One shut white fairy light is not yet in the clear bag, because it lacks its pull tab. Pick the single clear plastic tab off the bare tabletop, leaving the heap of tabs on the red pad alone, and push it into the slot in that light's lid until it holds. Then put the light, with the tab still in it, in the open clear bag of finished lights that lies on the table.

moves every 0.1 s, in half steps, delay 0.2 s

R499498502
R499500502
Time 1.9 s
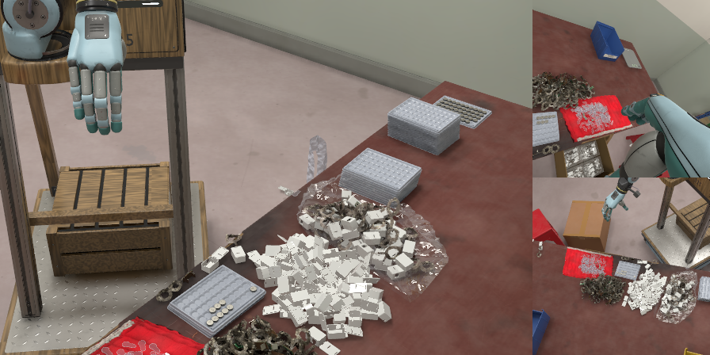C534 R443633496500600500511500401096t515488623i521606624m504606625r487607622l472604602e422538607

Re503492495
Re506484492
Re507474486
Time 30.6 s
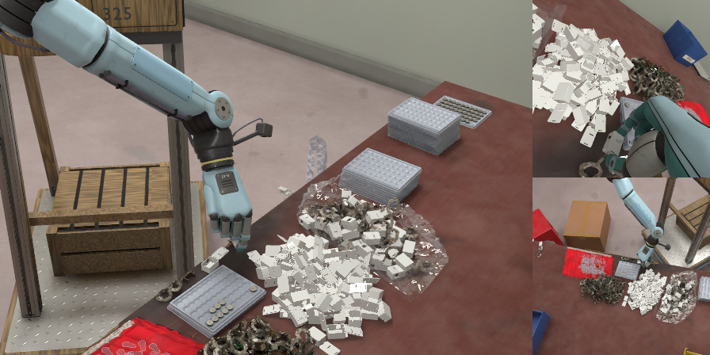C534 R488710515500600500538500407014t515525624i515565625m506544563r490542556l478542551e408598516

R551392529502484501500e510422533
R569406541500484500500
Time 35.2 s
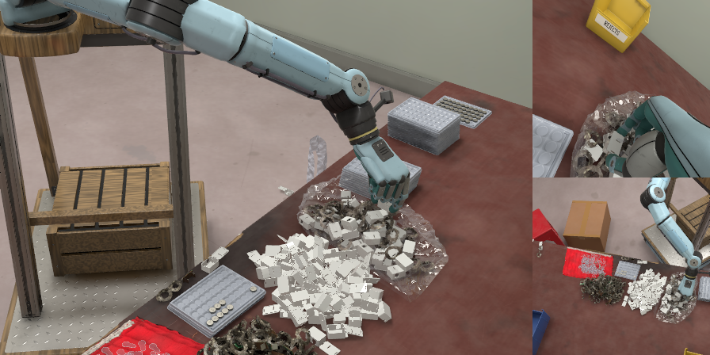C534 R561711543500600501570501429014t515526624i515565625m506545563r490543556l478542551e458612542

R505510496
R505510496
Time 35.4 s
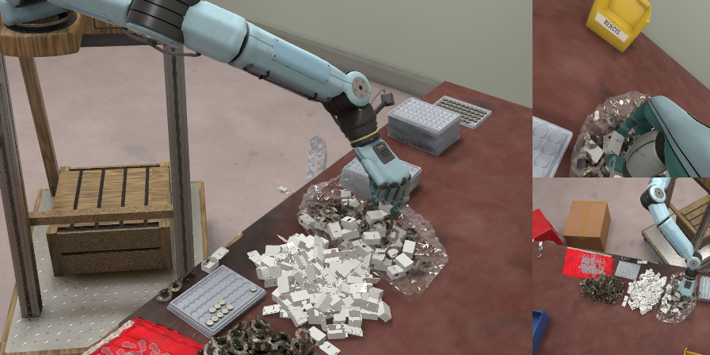C534 R561712542500600501570501429014t515526624i515565625m507545563r490543556l478542551e458613542

R503510495
R502508497
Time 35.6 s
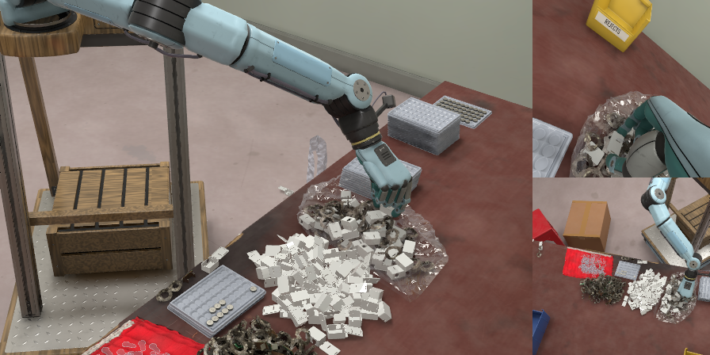C534 R562713542500600501570501429014t515526624i515565625m506545563r490543556l478542551e458614543

R501508498
R500506500
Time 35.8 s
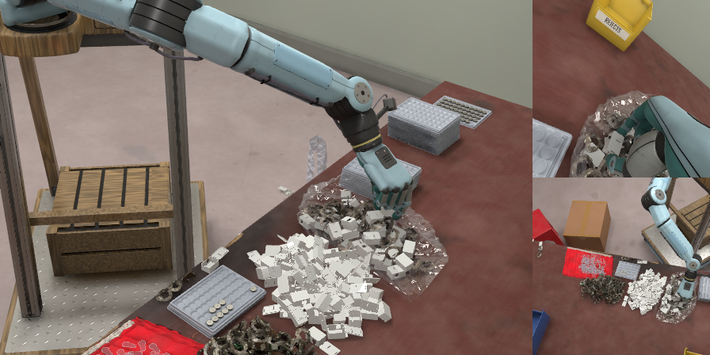C534 R562714541500600501570501429014t515526624i515565625m507545563r490543556l478542551e459615543

R500504500
R500504500
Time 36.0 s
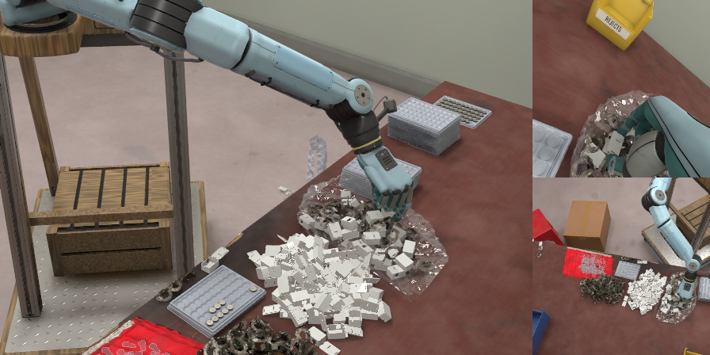C534 R562715541500600501570501429014t515526624i515565625m507545563r490543556l478542551e459616543

R500504500
hold
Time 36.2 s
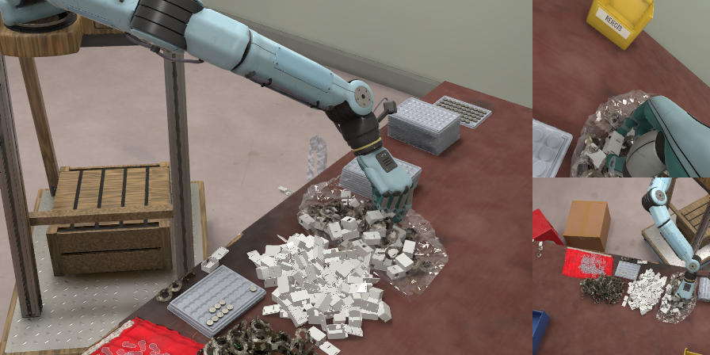C534 R562716541500600501570501429014t515526624i515565625m507545563r490543556l478542551e459616543

hold
hold
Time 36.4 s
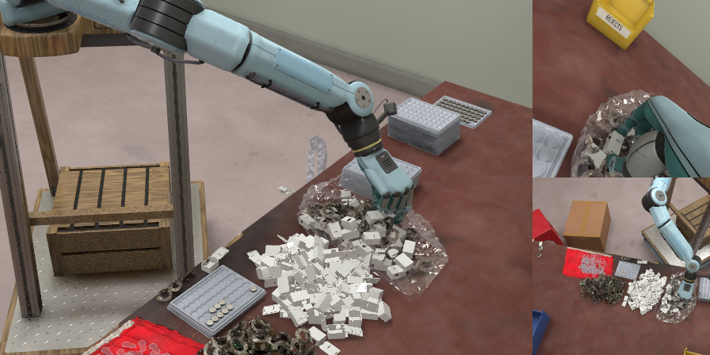C534 R563716541500600501570501429014t515526624i515565625m507545563r490543556l478542551e459617543

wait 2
Rt500508498i502492498
Rt500503500i501497500
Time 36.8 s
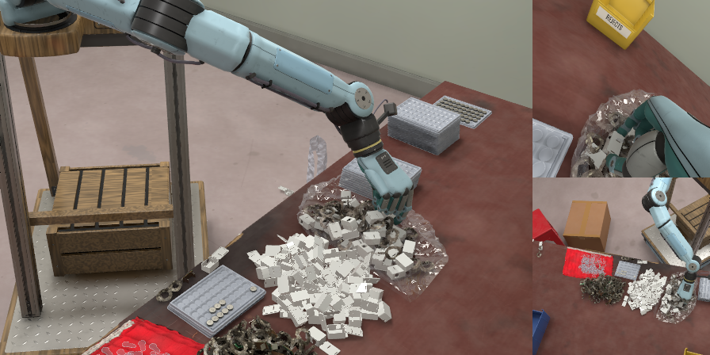C534 R563716541500600501570501429014t515526624i515565625m507545563r490543556l478542551e459617543

Rt500499500i500501500
hold
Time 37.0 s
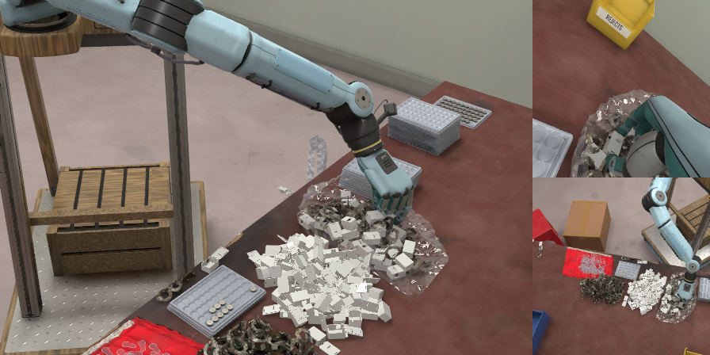C534 R563716541500600501570501429015t514525624i515565625m506545563r490543556l478542551e459617543

Rt500499500i499501500
Rt500499500i500501500
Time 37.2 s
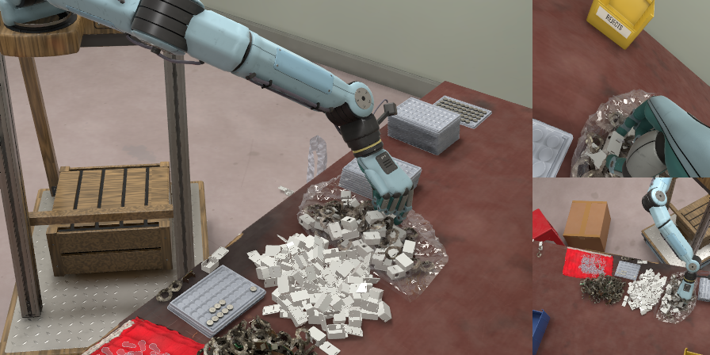C534 R563716541500600501570501429016t514524624i515566625m506545563r490543556l478542551e459617543

Rt500497500i500503500
Rt500497500i500503500
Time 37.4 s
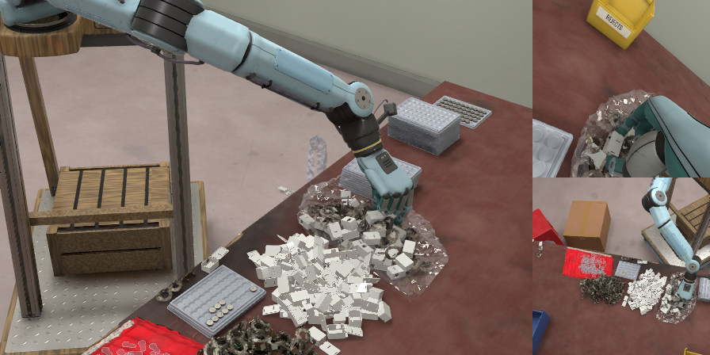C534 R563716541500600501570501429017t514524624i515567625m506545563r490543556l478542551e459617543

Ri500504500m500499502r500499502l500499501
Rt501499500i500503500m500499506r500499504l500498504
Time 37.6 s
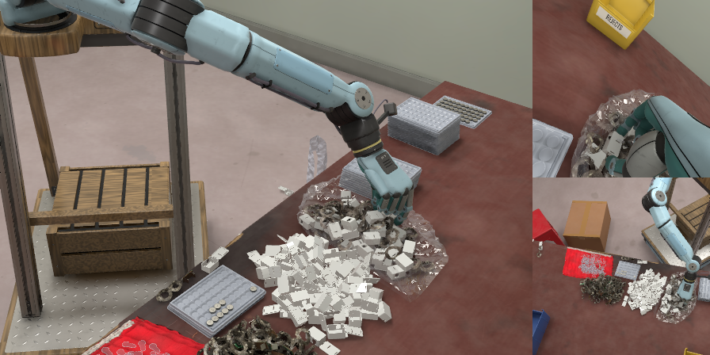C534 R563716541500600501570501429019t514522624i515568625m506545563r490543556l478542551e459617543

Rm500499508l501497504
Rm500499507r500499506l501498505
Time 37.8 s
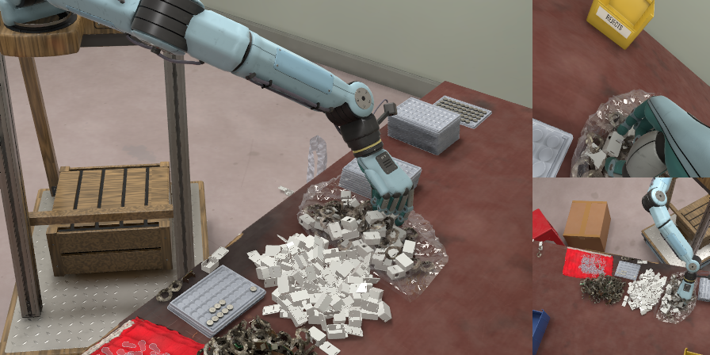C534 R563716541500600501570501429021t514521624i515571625m507544564r490542557l478542551e459617543

R499496502i500501500m500500506l500500503
R499488502m500500502r500499505l500500503
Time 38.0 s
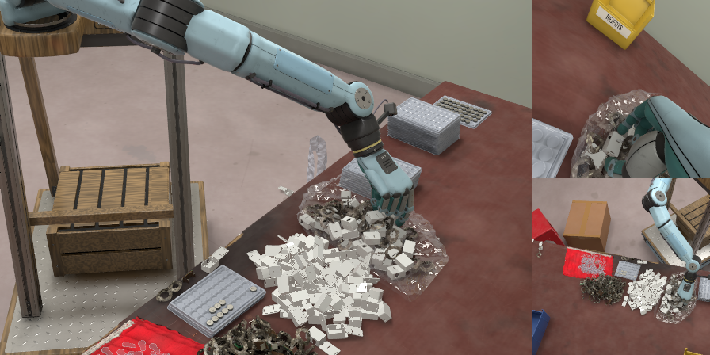C534 R563716541500600501570501429022t515521624i515572625m507543569r490541560l478540554e459617543

R499476502m500500502r500500502
R496456502m500500501r500500502l501499502
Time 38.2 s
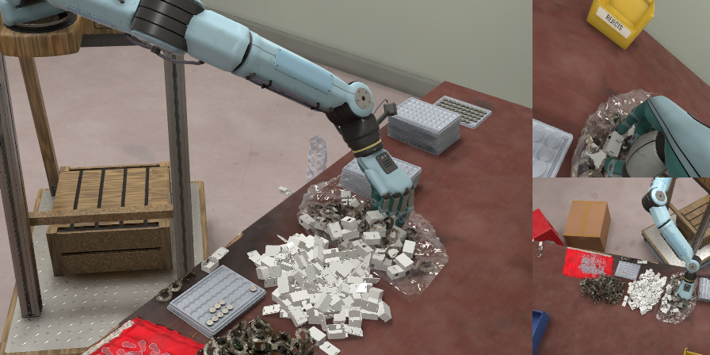C534 R563716541500600501570501429022t515521624i515573625m507543573r490541563l478539557e459617543

R495438504l500500502e488462492
R486414510e480444487
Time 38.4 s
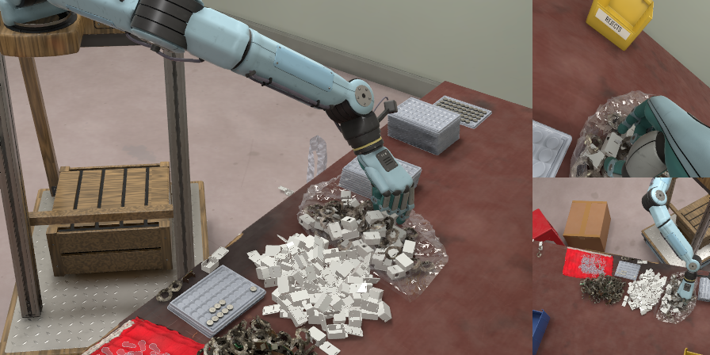C534 R563714541500600501570501429022t515521624i515573625m507543573r490540565l478539558e459616543

R476398518l500500501
R462392528
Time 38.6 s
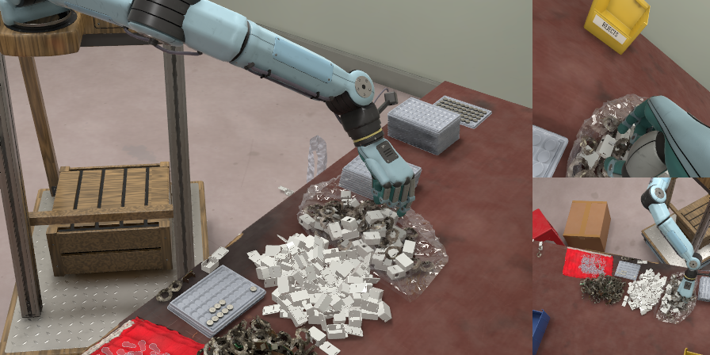C534 R562709541500600501570501429022t515521624i515573625m507543574r490540566l478539559e458613543

R450398539
R435412551
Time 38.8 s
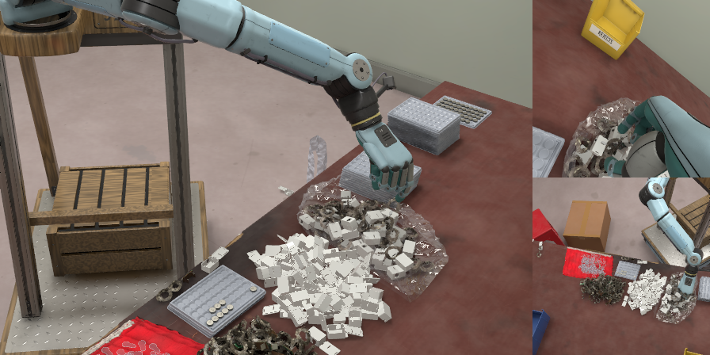C534 R560700543500600501570500429022t515521624i515573625m507543574r490541566l478539560e456607541

R426430557e457424489
R430448555e463442490
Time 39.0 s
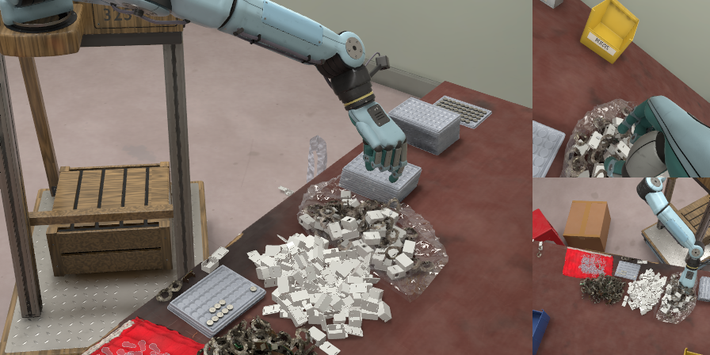C534 R556691546500600500570500429022t515521624i515573625m507543574r490541566l478539560e453599540

R444466545
R467482528
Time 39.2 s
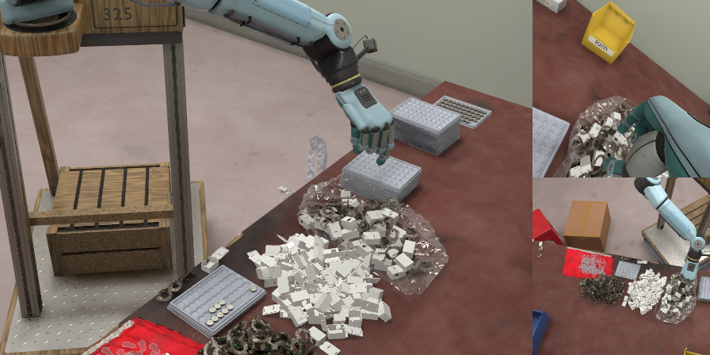C534 R550685551500600500570500429022t515521624i515573625m507543574r490541566l478539560e449591539

R484492513
hold
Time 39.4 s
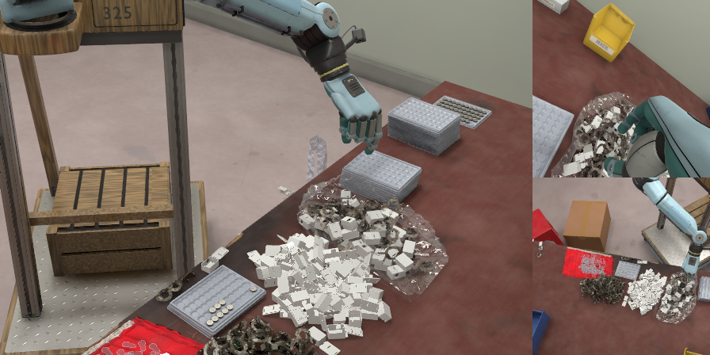C534 R545683555500600500570500429022t515521624i515573625m507543574r490541566l478539560e446587539

hold
hold
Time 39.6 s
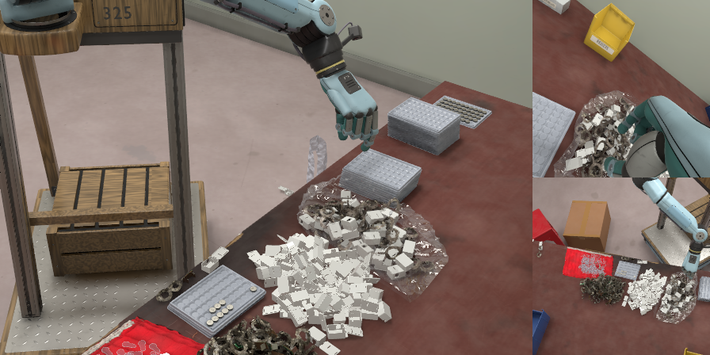C534 R544682556500600501570500429022t515521624i515573625m507543574r490541566l478539560e445586539

hold
hold
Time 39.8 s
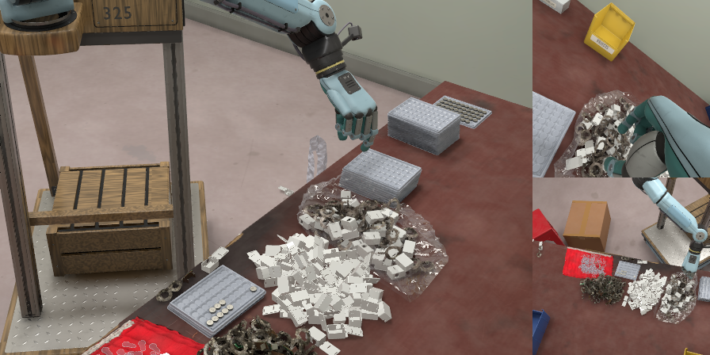C534 R544683556500600501570500429022t515521624i515573625m507543574r490541566l478539560e445586539

hold
hold
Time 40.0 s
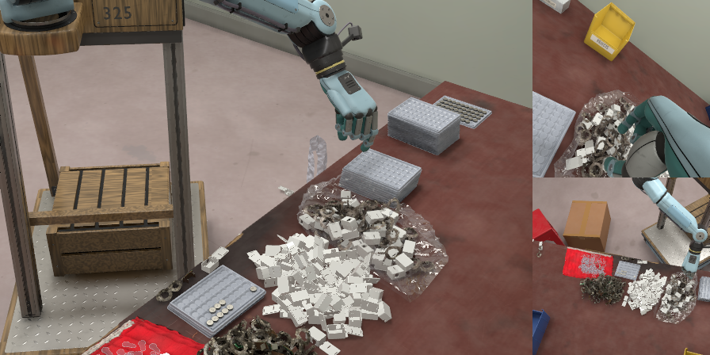C534 R544683556500600501570501429022t515521624i515573625m507543574r490541566l478539560e445586539

hold
hold
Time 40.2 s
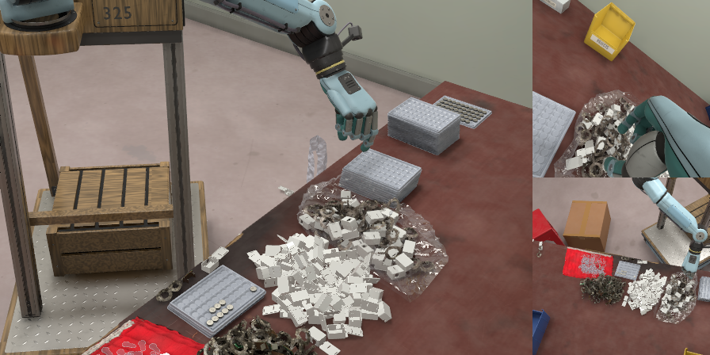C534 R544683556500600501570501429022t515521624i515573625m507543574r490541566l478539560e445586539

done
